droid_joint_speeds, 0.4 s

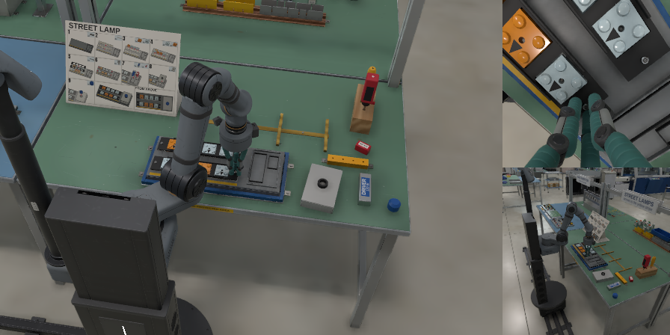R joints 49 -23 11 136 -11 38 53, 384 -227 65, -1 -1 -100, 100 4 -1, 12. Torso joints 686. Base. Camera -779 -404 1453, 65 7 -76, 15 -99 3

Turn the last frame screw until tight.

[0.24, -0.39, 0.04, -0.08, -0.04, 0.04, -2.01, 0.91, 0.000, 0.000, 0.000, 0.000]
